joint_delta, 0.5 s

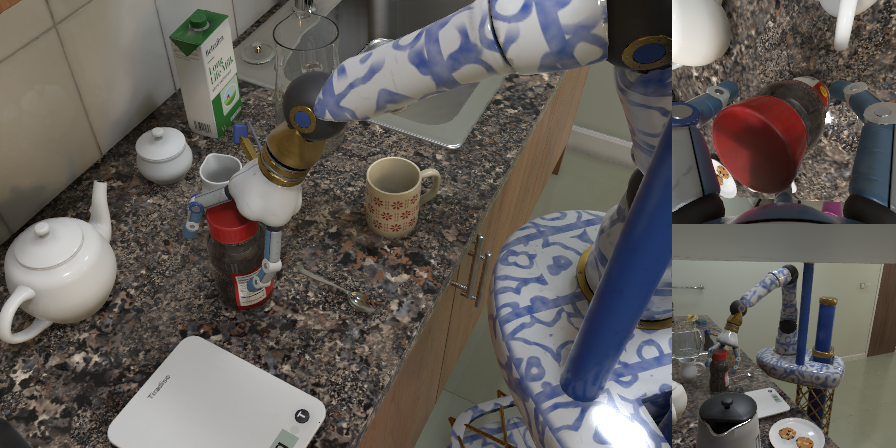R joints -108 24 -42 106 34 31 153, 210 524 104, 13 44 -89, -25 -86 -46, 106, tips 0 -61 146, 53 30 147, -53 30 146. Torso joints 532. Camera -405 550 796, 65 -17 -74, -27 -96 -2

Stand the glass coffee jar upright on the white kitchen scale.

R507507504491503504496486t500506500i492497500m508496500
